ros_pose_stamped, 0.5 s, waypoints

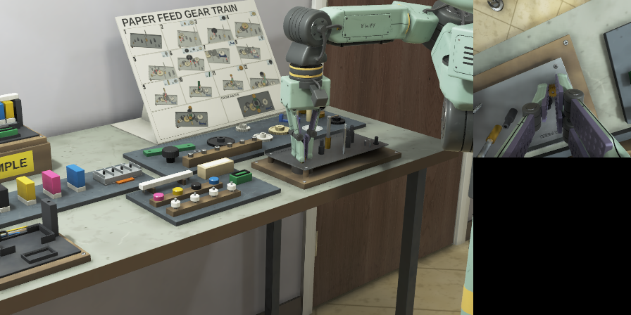R 533 110 56, 0 0 -100, 39 92 0, 7. Base. Camera -505 1156 570, 72 -61 -34, -64 -77 1
pose: {position: {x: 0.5328, y: 0.1095, z: 0.0562}, orientation: {x: -0.200, y: -0.980, z: 0.001, w: 0.002}}
gripper: {position: 0.0074}
base: {forward: 0.0000, left: 0.0000, turn_left: 0.000}

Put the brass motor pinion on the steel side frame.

pose: {position: {x: 0.5328, y: 0.1096, z: 0.0582}, orientation: {x: -0.200, y: -0.980, z: 0.002, w: 0.002}}
gripper: {position: 0.0215}
